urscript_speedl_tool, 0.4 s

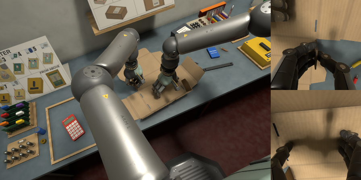R 91 744 447, -1 100 0, -87 -1 -49, 106, tips 0 -63 144, 23 61 147, 0 61 147, -23 61 147. L -78 703 464, -1 100 0, -87 -1 -49, 0, tips 0 9 145, 23 -7 147, 0 -7 147, -23 -7 147. Base. Camera 763, -9 85 51, 99 11 0

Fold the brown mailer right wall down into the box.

speedl(in_tool([-0.001, 0.001, 0.001, 0.00, 0.00, 0.00]), a=5) # right
rq_move(42) # right
set_thumb([0.000, 0.003, 0.000]) # right
set_index([0.000, 0.000, 0.000]) # right
set_middle([0.000, 0.000, 0.000]) # right
set_ring([0.000, -0.003, 0.000]) # right
speedl(in_tool([0.078, -0.002, -0.013, -0.01, -0.36, 0.00]), a=5) # left
rq_move(255) # left
set_thumb([0.000, -0.019, -0.014]) # left
set_index([0.000, 0.011, -0.006]) # left
set_middle([0.000, 0.013, -0.007]) # left
set_ring([0.000, 0.013, -0.008]) # left
set_base([0.000, 0.000, 0.000])
